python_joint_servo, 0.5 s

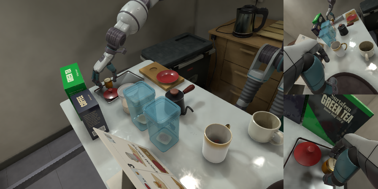R joints 84 69 -87 88 57 -43 44, 747 -540 37, -1 0 -100, 98 -17 -1, 61, tips 21 17 153, 29 98 155, 6 99 154. L joints 71 70 -46 106 105 -76 -40, 611 349 266, 0 1 -100, -34 94 1, 35, tips 23 -20 140, 23 -96 141, 8 -54 93. Torso joints 533. Base. Camera 1008 289 618, -38 -67 -65, -80 58 -14
right.servo_j([1.459, 1.211, -1.520, 1.536, 0.998, -0.749, 0.764])
right.gripper.move(0.061)
right.move_thumb(0.021, 0.017, 0.153)
right.move_index(0.029, 0.098, 0.155)
right.move_middle(0.006, 0.099, 0.154)
left.servo_j([1.242, 1.215, -0.796, 1.843, 1.838, -1.329, -0.690])
left.gripper.move(0.035)
left.move_thumb(0.023, -0.020, 0.140)
left.move_index(0.023, -0.096, 0.141)
left.move_middle(0.008, -0.054, 0.093)
torso.move(0.533)
base.move(0.000, 0.000, 0.000)

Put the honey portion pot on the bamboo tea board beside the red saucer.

right.servo_j([1.467, 1.211, -1.532, 1.535, 0.998, -0.745, 0.767])
right.gripper.move(0.053)
right.move_thumb(0.021, 0.022, 0.153)
right.move_index(0.029, 0.093, 0.155)
right.move_middle(0.006, 0.094, 0.154)
left.servo_j([1.241, 1.214, -0.797, 1.843, 1.838, -1.329, -0.690])
